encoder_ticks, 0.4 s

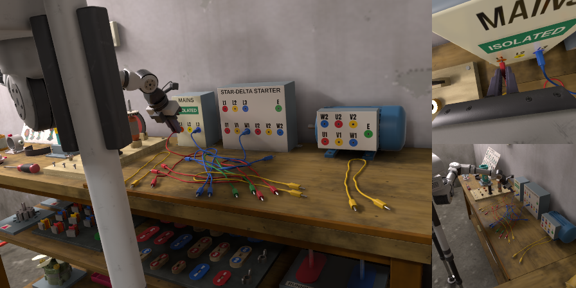R joints -54 99 103 95 99 47 150, 887 41 75, 52 -15 -84, -30 -95 -1, 10. Torso joints 572. Base. Camera -287 -426 343, 93 26 -26, 24 -97 -11
1431,3175,3218,3133,3170,2581,3758,10,572,0,0,2048

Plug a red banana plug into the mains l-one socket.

1457,3161,3221,3092,3175,2569,3766,0,572,0,0,2048
